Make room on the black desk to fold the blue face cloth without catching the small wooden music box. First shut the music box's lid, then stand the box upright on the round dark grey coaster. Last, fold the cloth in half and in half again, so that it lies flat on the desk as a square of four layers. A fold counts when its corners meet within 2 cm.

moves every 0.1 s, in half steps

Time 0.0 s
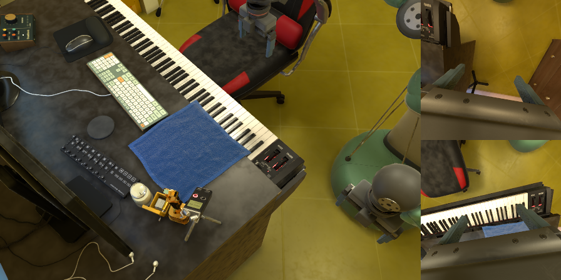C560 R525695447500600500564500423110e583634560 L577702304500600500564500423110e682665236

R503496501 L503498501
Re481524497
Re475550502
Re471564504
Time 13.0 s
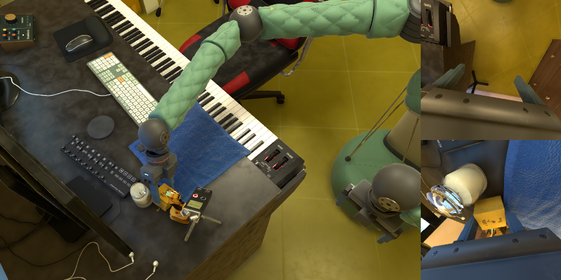C560 R449739338497585447554546571055e521690471 L577702304500600500564500423110e682665236

R512488512488534512500 L504498498
R512488512490536511500
R510490513494534505500
R508492512499534498500
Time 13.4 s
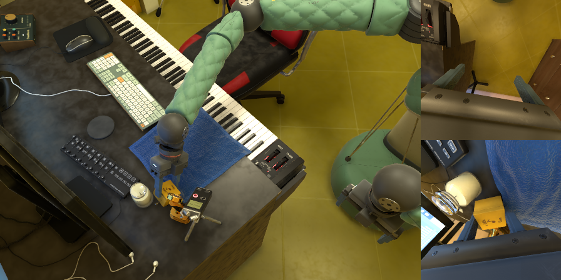C560 R450738341478581446567553552055e523689482 L577702304500600500564500423110e682665236

R502496510504536494500
R501498508505536491500
R501498506506534489500
R501496508506536489500e493492466
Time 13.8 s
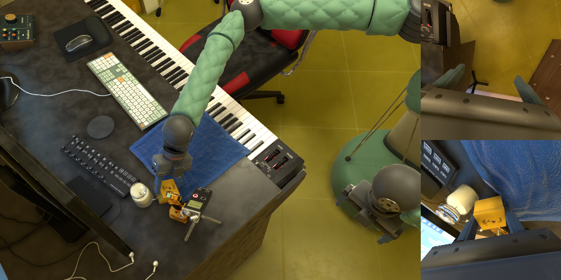C560 R450739342471585456582546535055e522687481 L577702304500600500564500423110e682665236

R503492507508536492500e492486466 L503496501
R506490508511536495500
R508492508512536497500
R507486506511536495500
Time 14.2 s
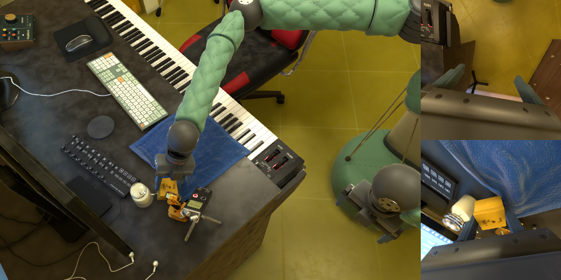C560 R451738344465589471590540514055e521683477 L577702304500600500564500423110e682665236

R508492508505534491500
R508494508499534487500
R507498506493534485500
R506498504491534484500
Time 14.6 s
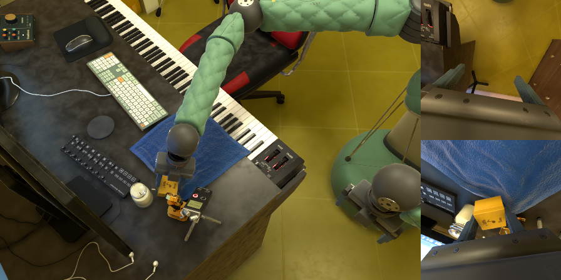C560 R451738346467592478595531490055e521683474 L577702304500600500564500423110e682665236

R506500504489532485500e497510479
R509498505489532485500
R509498505487534486500
R509500505488534488500
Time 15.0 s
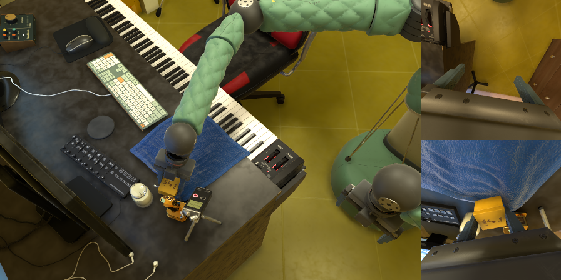C560 R453739347472594478592519465055e521684474 L577702304500600500564500423110e682664236

R508498503486534489500
R510496502486534489500e499506494
R508498512488532488500e499506498
R505494522491528489500
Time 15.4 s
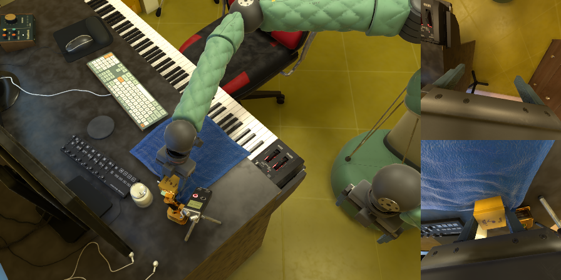C560 R454739348475594476581507442055e521684476 L577702304500600500564500423110e682665236

R502492523494522492500
R502492519496516495500
R501496508498508496500
R501496502
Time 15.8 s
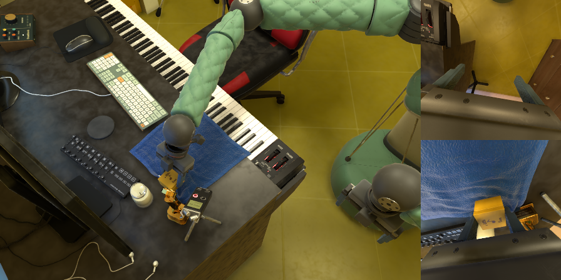C560 R453739351476594476576502435055e522685479 L577702304500600500564500423110e682665236

R502496499500500500500
hold
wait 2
R504492500
R506490499
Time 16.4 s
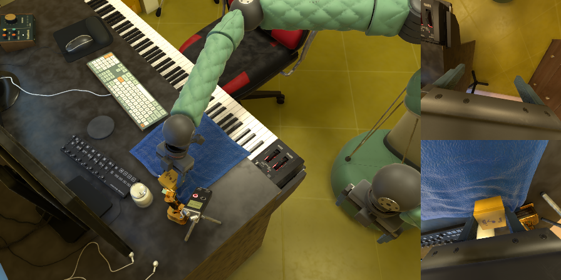C560 R454739352476594476576502435055e522685480 L577702304500600500564500423110e682665236

hold
hold
hold
R493480514
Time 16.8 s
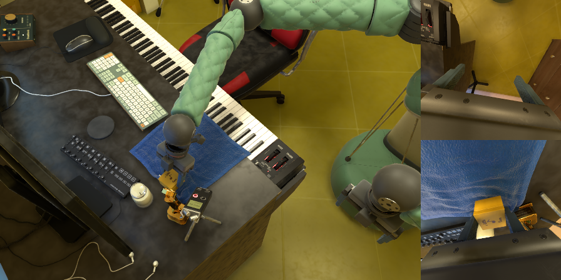C560 R454738352476594476576502435055e522685480 L577702304500600500564500423110e682665236

R480466533
R459462551500502500500
R441470564500504500500
R427480567500506500500e502500504
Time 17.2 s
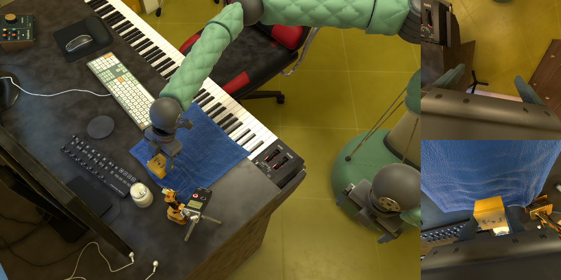C560 R443732363476594476574502433055e523684484 L577702304500600500564500423110e682665236

R422490565500508500500e500500496
R417492565500508500500e500502489
R416494568498508501500e495504483
R418494567499508503500e496504480
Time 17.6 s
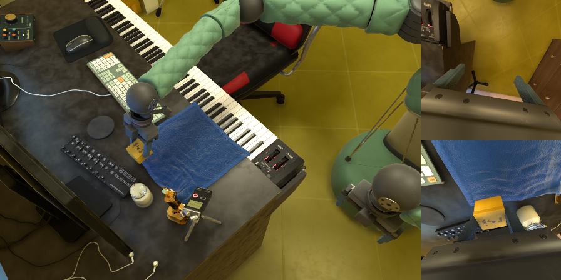C560 R425732377475594477570501429055e523682486 L577703304500600500564500423110e682665236

R417492570501510502500
R419488564500508500500
R418492567500508500500
R418494567501508502500
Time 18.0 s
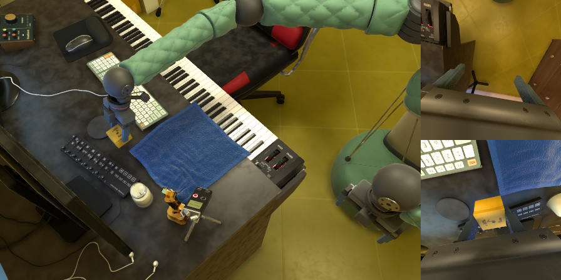C560 R407731392474594478566501425055e522683482 L577702304500600500564500423110e682665236

R421494564501508502500e489502435
R420494566499508503500e486498425
R423494563498508501500e486496405
R437510554500508500500
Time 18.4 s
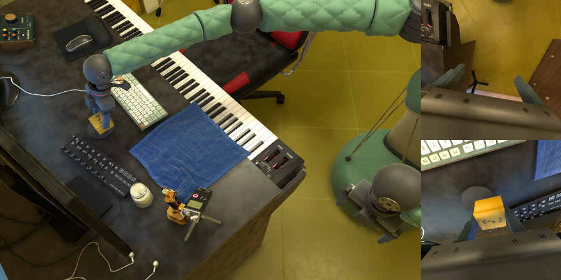C560 R389731406474594479562499422055e521681473 L577702304500600500564500423110e682665236

R453524541501506502500
R477534521
R497536508
R507528501
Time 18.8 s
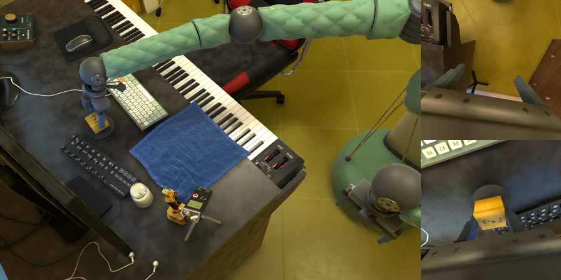C560 R384739410472594480560500420055e520684464 L577702304500600500564500423110e682665236

R507516501
R506504499
hold
hold
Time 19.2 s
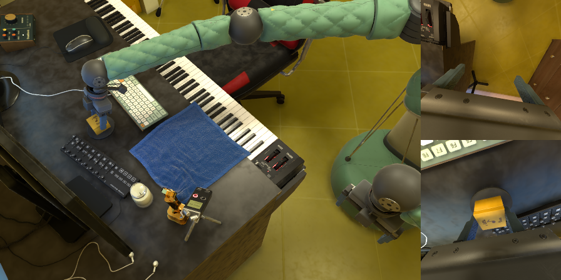C560 R384741410472594480560500420055e520686464 L577702304500600500564500423110e682665236

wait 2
R506498499
R506498499500500500519 L495500504502496504460
L482504514501490508460
L468508525501484513460
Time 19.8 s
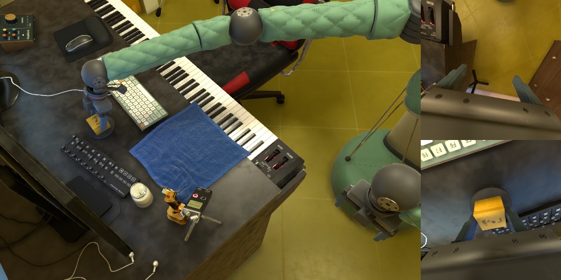C560 R384741410472594480560500420072e520686464 L575703305498600501566502425091e681666236

L455510536501478517460
R507480501 L446512541503474521460
R507458501 L443514543503472523460
R512434501 L442514541503472523469
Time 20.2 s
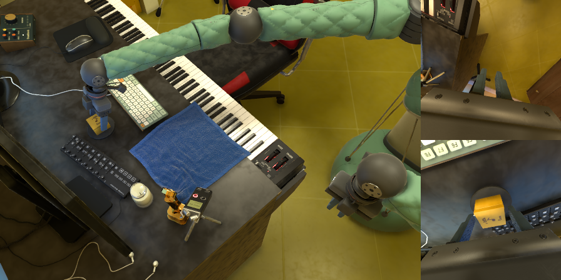C560 R384740410473594480560500420074e520685465 L565706312486599501576511436021e674668239

R516414497498498501500 L441514544503472523500
R527420486496490502500 L441514544503472523500
R544444461490478502500e501490513 L443514543503472523500
R556468444488470503500 L440516542503472523500
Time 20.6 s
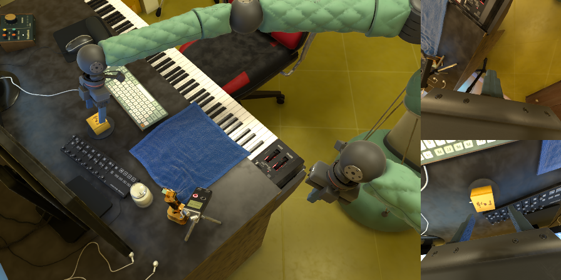C560 R389724406473593474566498425074e521680473 L550710323469595498586527457000e664672244

R559484436486468504500 L440514542503472523500
R561492431484466503500 L440514542503470523500
R559496436484466503500 L443514539503470523500
R563494435484466503500 L444512540502472523500
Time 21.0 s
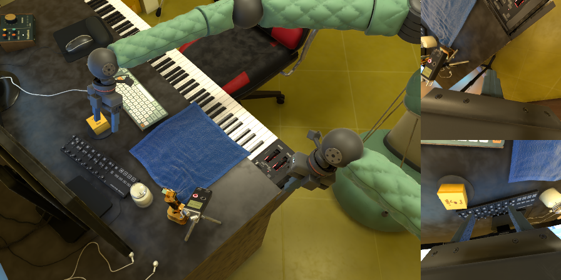C560 R401722393479589459583494444074e522683481 L537714332455589492588542477000e654675251

R562494437486466502500e500520491 L445512540502472523500
R563492435484466503500 L444512540502472523500e442522546
R561492436484466503500 L443514539503472523500e441522548
R562492437484466503500 L444512540503472523500
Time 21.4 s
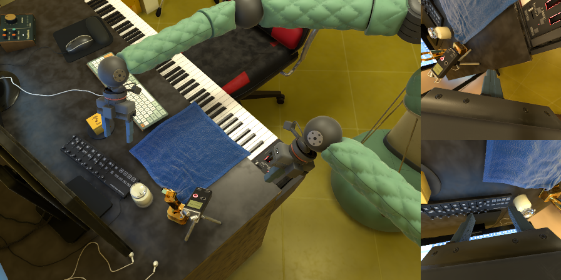C560 R414721379489583445594491467074e523687484 L524717340444581483583556495000e643678259

R562494437486466504500 L444514540503472523500
R562494437486466504500 L445510540503472523500
R562492437484466503500 L446510537502472523500
R563492439484466503500e494524461 L445512540502472523500
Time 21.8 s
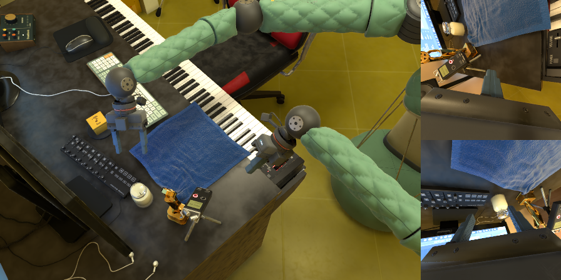C560 R426721366502576435599491492074e523692482 L511720349436572472572568513000e631683271

R565492438486466502500e494520457 L443514539503470523500
R563492439486466502500e494522452 L435518531503472523500
R563492439485468505500 L426526520503474521500
R565492438485466505500 L418538504501478517500
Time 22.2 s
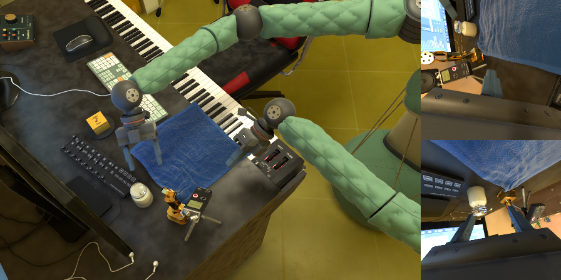C560 R439720353517569430598494518074e522695478 L497725356433562460556578529000e620689286

R562492442486466502500 L419544481500486511500
R561498440486470502500 L425546463501492506500e473504547
R560508434488474503500 L429544453e475496542
R549516443492482501500 L443532460
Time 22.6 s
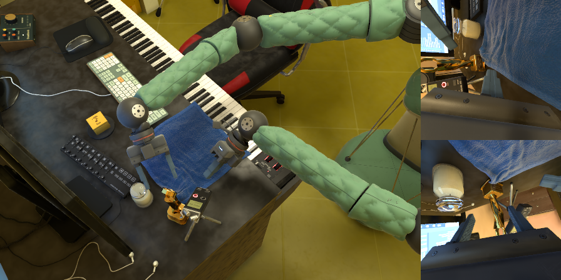C560 R452721339531563429592499540074e522700470 L479735350433559455549581533000e614690295

R531520458 L462528469
R515516476 L478514481
Re500506476
L502496499
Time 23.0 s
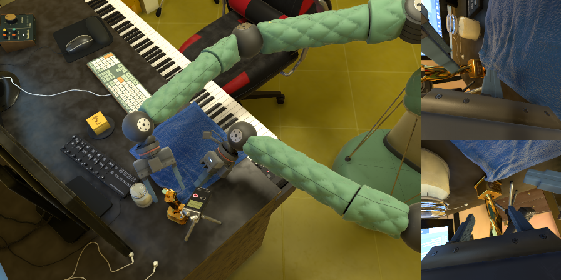C560 R456725333534561429590500543074e522703466 L473740345433559455549581533000e613692297

hold
hold
hold
R503498501
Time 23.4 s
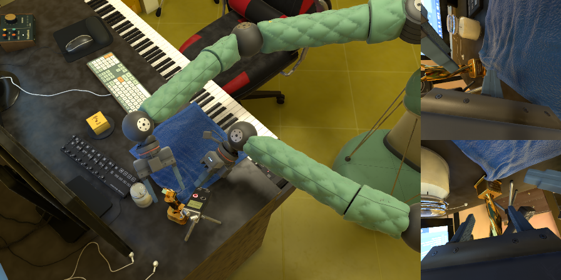C560 R455725333534561429590500543074e522703466 L473740345433559455549581533000e613692297

R503498501 L504494500
hold
R503496501
hold
hold
